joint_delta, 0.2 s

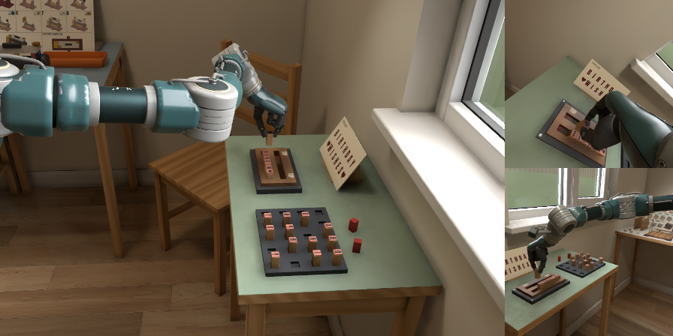R joints 78 27 -85 70 43 -82 87, 705 -155 101, 0 0 -100, 77 -64 0, 4, tips 15 33 124, 16 59 125, 7 45 62, -10 43 55, -22 42 51. Torso joints 671. Base. Camera -125 -894 687, 61 59 -53, 71 -71 3

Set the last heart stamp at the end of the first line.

R486464499461486512508496t501507498i501493498m500499501r500500500l500500500 B500500500
